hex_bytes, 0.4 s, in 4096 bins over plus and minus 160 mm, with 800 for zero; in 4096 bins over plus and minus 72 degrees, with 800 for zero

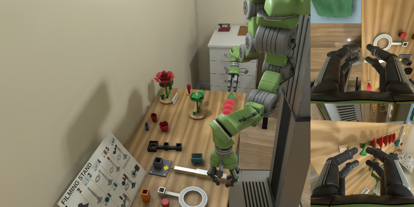R 371 1009 1533, -24 72 -65, -24 -70 -68, 18, tips 19 -17 146, 18 17 146, -18 16 146, -18 -17 146. L 140 839 675, 0 100 0, -93 0 36, 18, tips 18 17 146, 18 -17 147, -18 -17 147, -18 17 147. Base. Camera 1094, -8 56 82, 99 14 0

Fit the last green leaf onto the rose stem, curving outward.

7FF8438E6800800800DC4800800800800800800800800800800800800800800800800800800DBD800800800800800800800800800800800800800800800
